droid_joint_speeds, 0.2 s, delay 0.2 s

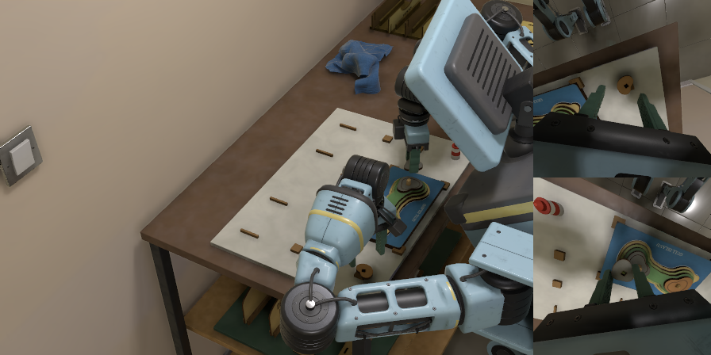R joints 145 35 -94 120 -72 89 50, 417 -114 906, 0 0 -100, -57 82 0, 35. L joints 125 47 -74 132 101 -102 -125, 381 181 887, 0 -1 -100, 51 86 0, 58. Torso joints 281. Base. Camera -135 1171 2027, 46 -61 -64, -83 -55 -8

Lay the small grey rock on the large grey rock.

[-0.03, -0.08, 0.01, 0.01, -0.04, -0.03, -0.02, 1.00, 0.00, 0.00, 0.00, 0.00, 0.00, 0.00, 0.00, 0.48, 0.000, 0.000, 0.000, 0.00]
